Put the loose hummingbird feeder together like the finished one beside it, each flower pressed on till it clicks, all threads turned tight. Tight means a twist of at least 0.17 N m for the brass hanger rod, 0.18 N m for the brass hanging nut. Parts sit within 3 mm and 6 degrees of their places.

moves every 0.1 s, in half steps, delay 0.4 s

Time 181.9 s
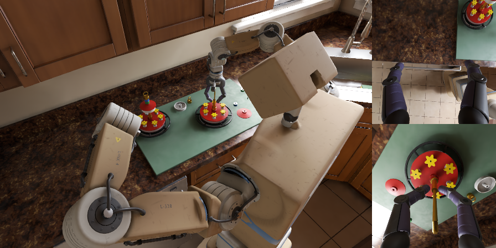C545 R524696493500600500400500507018t500483646i500517647e575608480 L430654376472588538581500559126t500575646i500426647e456597296

R503498499500376500500
R503498499500378500500e496506500
R503496499500374500500
R504498498500376500500e496506500
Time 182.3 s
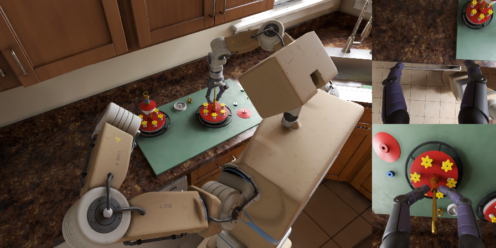C545 R524696493500600500431500428018t500482646i500517647e575607480 L430654376472588538581500559126t500575646i500426647e456597296

R505498499500376500500e496504500
R504500500500376500500e496508502
R504498500500376500500
R503498499500376500500e496506500
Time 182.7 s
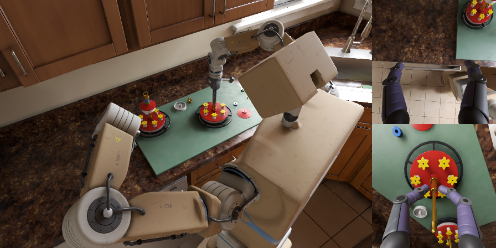C545 R524695493500600500509500400018t500482646i500517647e575607479 L430654376472588538581500559126t500575646i500426647e456597296

R503496499500378500500
R503498499500376500500e497502498
R504498498502378501500e497504501
R504498498500376500500
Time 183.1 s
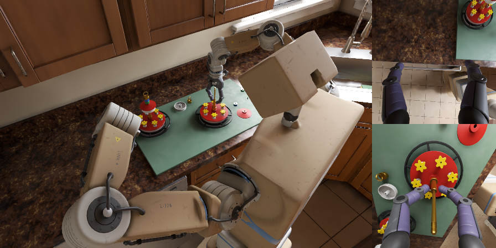C545 R524696493500600500582500442018t500482646i500517647e575607480 L430654376472588538581500559126t500575646i500426647e456597296

R504498500500378500500e497502498
R504496500500378500500e497506501
R503498499500378500500
R503498499500374500500e495500497
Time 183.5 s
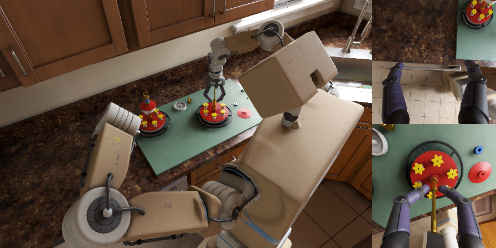C545 R524696493500600500599500514018t500482646i500517647e575607480 L430654376472588538581500559126t500575646i500426647e456597296

R503498499500384500500
R504498500500424500500
R503498499500468500500
hold
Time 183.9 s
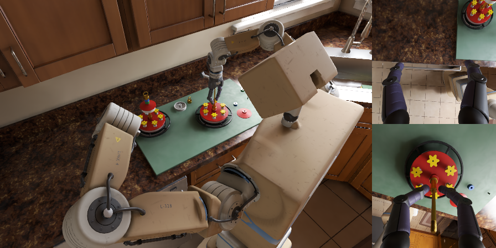C545 R524696493500600500544500590018t500482646i500517647e575607479 L430654376472588538581500559126t500575646i500426647e456597296

hold
Rt500506500i500495500
R505496499500504500500
R504496498500506500500t500506500i500495500
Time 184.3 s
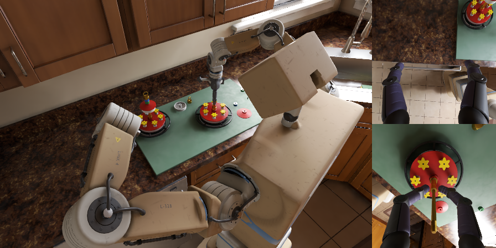C545 R524696493500600500511500599018t500482646i500517647e575606479 L430654376472588538581500559126t500575646i500426647e456597296

R503496499499508502500t500501500i500495500
R503498499499510502500t500504498i500496498
R503500499500514500500t500507497i500491496
R503502499500522500500t500511495i500487494
R503500499500538500500
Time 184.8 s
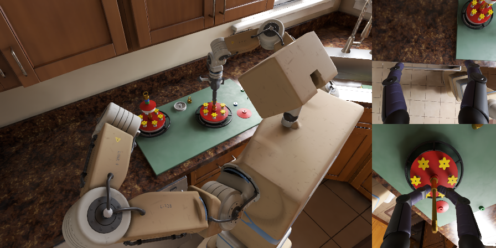C545 R524696493500600500514500599011t500486647i500514647e575606479 L430654376472588538581500559126t500575646i500426647e456597296

R504500500500556500500
R503502499500580500500i500487495
R504502500500602500500
R504502500500612500500
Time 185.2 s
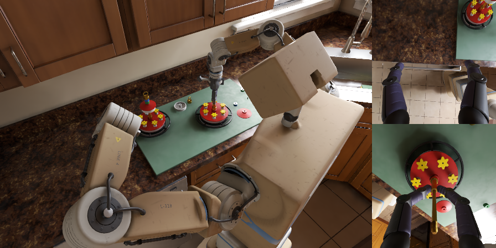C545 R524696493500600500524500597008t500488646i500513646e575607479 L430654376472588538581500559126t500575646i500426647e456597296

R504500500500614500500
R504500500500618500500
R504502500500616500500
R505502499500618500500
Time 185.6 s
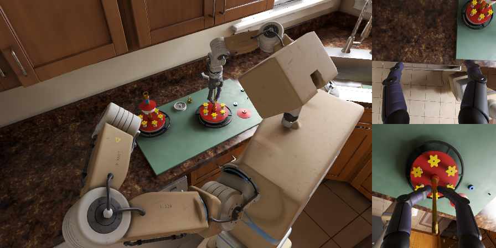C545 R524696493500600500576500565008t500488646i500512646e575611481 L430654375472588538581500559126t500575646i500426647e456597296

R505500499500614500500
R505500499500618500500
R505502499500616500500
R505500499500616500500
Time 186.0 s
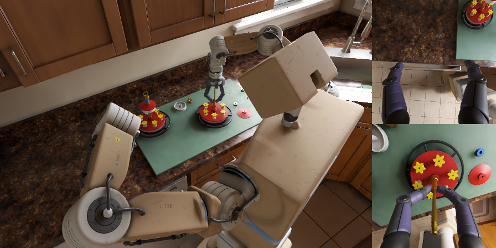C545 R523696493500600500599500489008t500488646i500512646e575615483 L430654376472588538581500559126t500575646i500426647e456597296

R505500499500618500500
R505502499500616500500
R505500499500614500500
R505500499500616500500
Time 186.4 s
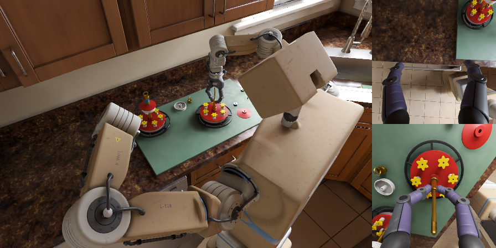C545 R523696493499600500568501427008t500488646i500512646e575618484 L430654376472588538581500559126t500575646i500426647e456597296

R504500498500618500500
R504500498500616500500
R504500498499614502500
R504500498499616502500
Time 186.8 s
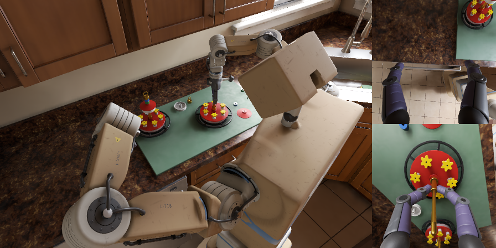C545 R523696493499600500493500400008t500488646i500512646e575618484 L430654376472588538581500559126t500575646i500426647e456597296

R504500498500616500500
R504500498500614500500
R504500498500616500500
R504500498499618502500
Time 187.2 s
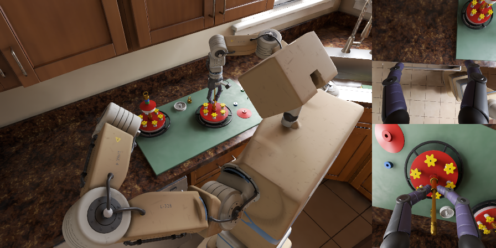C545 R524696493499600500416500446008t500488646i500512646e575618484 L430654376472588538581500559126t500575646i500426647e456597296

R504500498499616502500
R504500498500614500500
R504500498500608500500
R503500499500572500500
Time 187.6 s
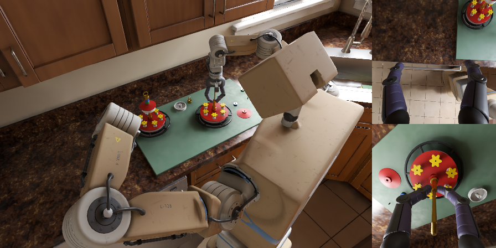C545 R524696493500600500401500514008t500488646i500512646e575618484 L430654376472588538581500559126t500575646i500426647e456597296

R503500499499528502500
hold
R503500499500500500500
hold
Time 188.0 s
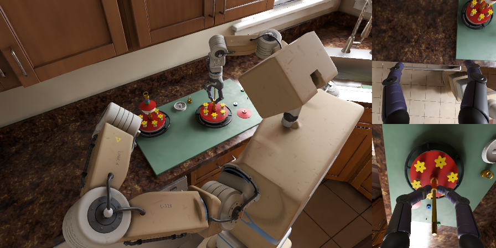C545 R524696493500600500447500585008t500488646i500512646e575618484 L430654376472588538581500559126t500575646i500426647e456597296

hold
R503498499t500507498i500490496
R503498499500496500500t500502499i500497499
R504498498500488500500t500499500i500501500e498492496
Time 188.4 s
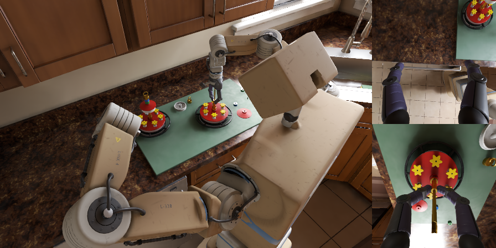C545 R524696493500600500452500588008t500488646i500512646e575618484 L430654376472588538581500559126t500575646i500426647e456597296

R504496498500476500500t500497500i500503500e497486494
R503496499500440500500t500496500i500504500e497462485
R503496499500404500500e496452479
R504494500500382500500
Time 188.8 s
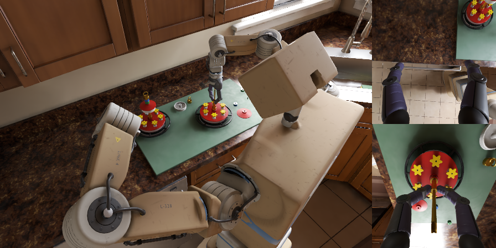C545 R524696493500600500450500586010t500487646i500513646e575618484 L430654376472588538581500559126t500575646i500426647e456597296

R505496499499378502500t500499500
R504498500499380502500
R504498500500376500500
R503498499500376500500e491496492
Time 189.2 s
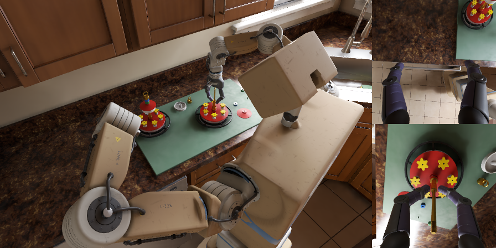C545 R524696493500600500416500554016t500483646i500516646e575611481 L430654376472588538581500559126t500575646i500426647e456597296

R503498499500378500500e493502496
R503498499500376500500e494506499
R503498499500378500500e493506500
R504498498500376500500
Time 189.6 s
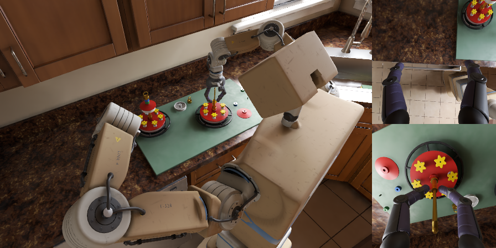C545 R524696493500600500404500472018t500483646i500517646e575607480 L430654376472588538581500559126t500575646i500426647e456597296

R505498499500378500500e492502498
R503498499500376500500e496506500
R503498499500380500500e495510501
R503498499500378500500
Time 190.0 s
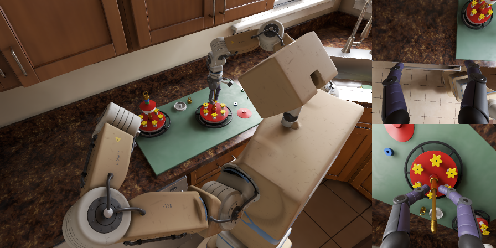C545 R524696493500600500458500409018t500483646i500517647e575608480 L430654376472588538581500559126t500575646i500426647e456597296

R504498498500376500500e495502497
R503496499500376500500
R504498500500378500500e494504499
R504498500500378500500e497506501
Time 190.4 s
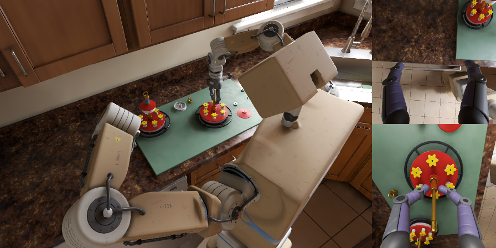C545 R524696493500600500542500409018t500483646i500517647e575608480 L430654376472588538581500559126t500575646i500426647e456597296

R503500499500378500500e498510503
R503498499500376500500
R503496499500376500500e497500498
R504496498500374500500
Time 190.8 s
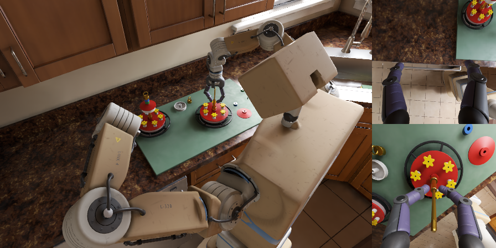C545 R524696493500600500596500472018t500483646i500517647e575607479 L430654376472588538581500559126t500575646i500426647e456597296

R505498499500378500500e498502499
R504498500500380500500
R504500500500388500500
R503498499500426500500
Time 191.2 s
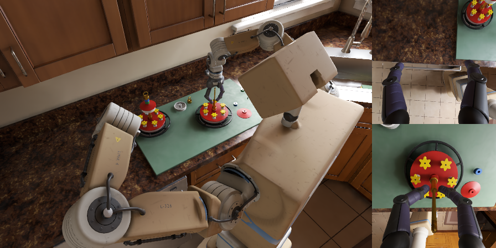C545 R524696493500600500577500564018t500483646i500517647e575607479 L430654376472588538581500559126t500575646i500426647e456597296

hold
hold
hold
Rt500505500i500495500
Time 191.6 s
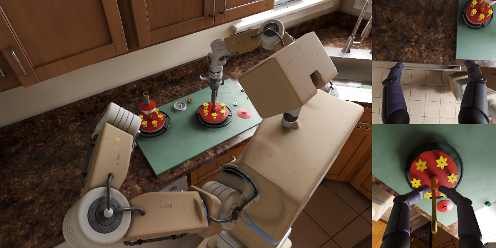C545 R524696493500600501517499598018t500483646i500517647e575606479 L430654376472588538581500559126t500575646i500426647e456597296

R503498499500502500500
R503498499500506500500t500505500
R503498499500508500500t500501500i500495500
R504498500499512502500t500503498i500496498
R504498500499518502500t500507497i500491496
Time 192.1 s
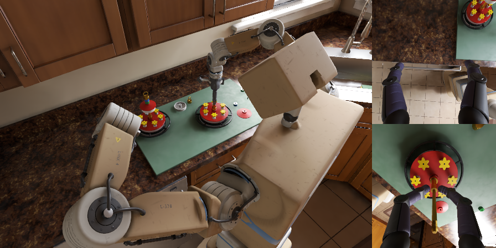C545 R524696493500600501512499599014t500485646i500515647e575605478 L430654376472588538581500559126t500575646i500426647e456597296

R503500499500530500500t500510496i500488494
R503500499500546500500
R503500499500568500500
R503500499500592500500
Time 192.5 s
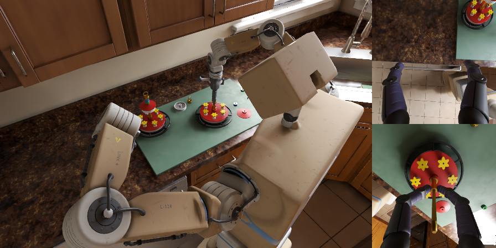C545 R524696493500600500521500598009t500487646i500512646e575606479 L430654376472588538581500559126t500575646i500426647e456597296

R503502499500608500500
R504502500500614500500
R504502500500616500500
R504502500500616500500
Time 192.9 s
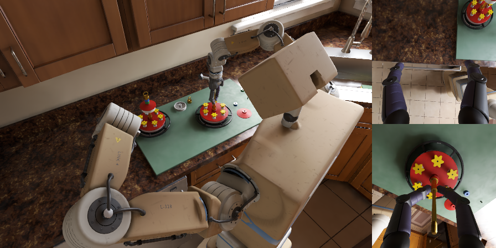C545 R524696493500600500562500579008t500488646i500512646e575608480 L430654375472588538581500559126t500575646i500426647e456597296

R504502500500616500500
R504502500500616500500
R504500500501616498500
R504500500501616498500
